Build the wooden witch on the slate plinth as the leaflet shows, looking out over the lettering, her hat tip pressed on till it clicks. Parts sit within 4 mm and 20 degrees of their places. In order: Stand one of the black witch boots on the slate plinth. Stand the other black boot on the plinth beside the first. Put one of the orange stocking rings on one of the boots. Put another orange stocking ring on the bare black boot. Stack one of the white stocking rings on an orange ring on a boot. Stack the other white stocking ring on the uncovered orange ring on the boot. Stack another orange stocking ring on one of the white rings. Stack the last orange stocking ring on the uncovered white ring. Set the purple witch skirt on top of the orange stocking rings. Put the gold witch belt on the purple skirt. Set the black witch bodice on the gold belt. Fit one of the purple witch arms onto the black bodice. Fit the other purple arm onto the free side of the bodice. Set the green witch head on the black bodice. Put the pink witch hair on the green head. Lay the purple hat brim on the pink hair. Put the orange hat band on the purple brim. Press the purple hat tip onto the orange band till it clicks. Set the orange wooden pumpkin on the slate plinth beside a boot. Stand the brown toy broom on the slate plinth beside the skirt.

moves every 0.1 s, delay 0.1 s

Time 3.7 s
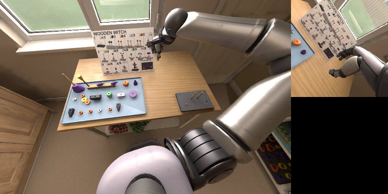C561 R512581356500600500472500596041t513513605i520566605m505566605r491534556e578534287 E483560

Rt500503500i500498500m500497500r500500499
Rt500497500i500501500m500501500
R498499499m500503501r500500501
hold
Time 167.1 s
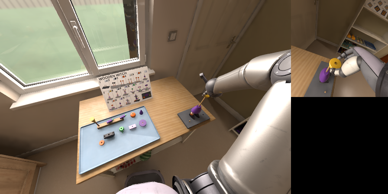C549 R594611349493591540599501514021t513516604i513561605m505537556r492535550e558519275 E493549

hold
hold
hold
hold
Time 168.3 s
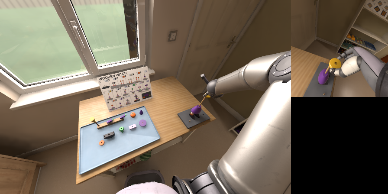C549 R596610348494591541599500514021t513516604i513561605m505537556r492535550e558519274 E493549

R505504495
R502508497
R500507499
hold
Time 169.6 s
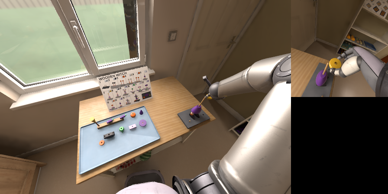C549 R598612347495590542599499514021t513516604i513561605m505537556r492535550e559520275 E493549

R496505516
R497507512
R498508506
R499509502
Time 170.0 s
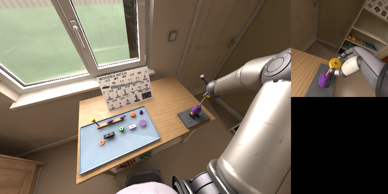C549 R597614352495590542599499514021t513516604i513561605m505537556r492535550e559523279 E493549

R499514499
R499521499
R499531499
R499540500
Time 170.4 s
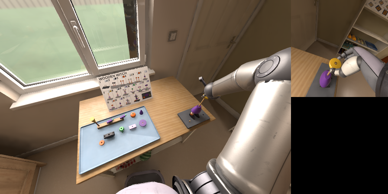C549 R597619352495590542599499514021t513516604i513561605m505537556r492535550e561526282 E493549

R499546500
R500546499
R500540499
R499533499
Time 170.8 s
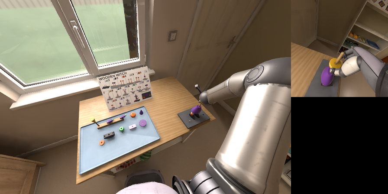C549 R597635352495591542599499514021t513516604i513561605m505537556r492535550e566536288 E493549

R499523499
R499515499
R499508499
hold
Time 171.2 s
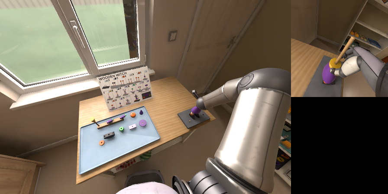C549 R597643352495590542599499514021t513516604i513561605m505537556r492535550e569541290 E493549

hold
hold
hold
Rt500503500i501498500m500499503
Rt500494502i501507502m499501520
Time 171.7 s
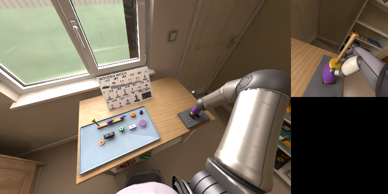C549 R597643352495590543599499514021t513516604i513561605m505536556r492535550e569542290 E493549

Rt500484501i504521501m499515540r500499503
Rt500479499i506525499m500541543r500499505
Rt500483498m501551528
Rt500487498i503509498m501542513r500500503
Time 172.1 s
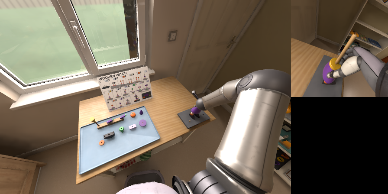C549 R597642352495590543599498515063t513496605i518586605m505557599r492534554e569541291 E493549

Rm501537506
R502503503500500500500m500514499
R499498498t500504501i501496501m500496499
R499490489t500513501i501488501m500486500
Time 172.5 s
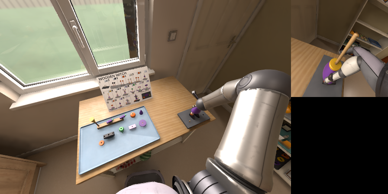C549 R597643352495590542599499514081t513491604i520586605m505590605r492534555e568541290 E493549

R498483480500499499500t500516501
R489479472500495500500i500493499m500488500
R473480469500490500500t500504500i500494499m500495500
R455487473500485500500t500503500i500498500m500495500
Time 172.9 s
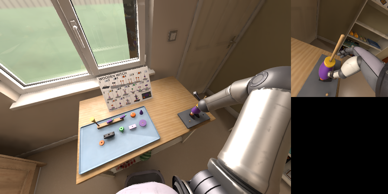C549 R594638344493590542598498519056t513506605i520574606m505574605r492534555e571535284 E493549

R440495481499480500500i500497500m500496500
R433501489499478500500t500505500i499500500m500498500
R430504494499477500500t500501500i500498500m500498500
R429505497499477500500t500503500i500499500m500498500
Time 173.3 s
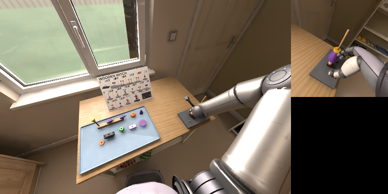C549 R573637339484591539591498542050t513509605i520572606m505571605r492534555e570532282 E493549

R429506498499477500500t500499500m500499500e488506513
R428507499499477500500
R429507499499477500500
R429507498500478500500
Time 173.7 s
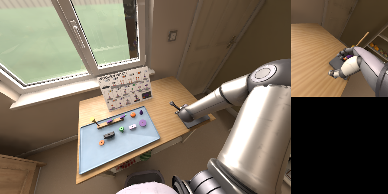C549 R549639339475591532577498564050t513508605i520571606m505570605r492534555e564533287 E493549

R429507496500478500500
R429508492499479500500
R429508489499479500500
R430508485499479500500
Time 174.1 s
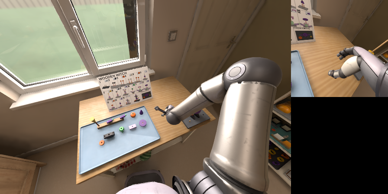C549 R525642337469592524559499581050t513508605i520571606m505570605r492534555e554536294 E493549

R431508482500479500500
R432509479500479500500
R433509476499479500500
R434510474499479500500
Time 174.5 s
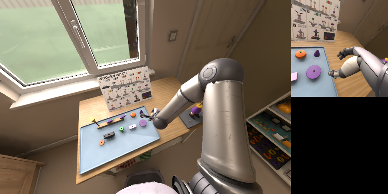C549 R502645330464592515537499593050t513508605i520571606m505570605r492534555e541539298 E493549

R435510472499478500500
R434511473500478500500
R434511474500477500500
R433511476500477500500
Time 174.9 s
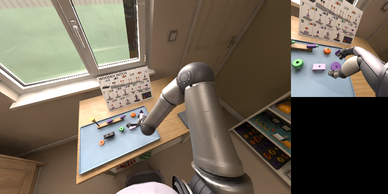C549 R480649321462592505512499599050t513508605i520571606m505570605r492534555e528544300 E493549

R432511479499477500500
R432512481499477500500
R431513483500478499500e462520496
R431514484500478499500e471527500
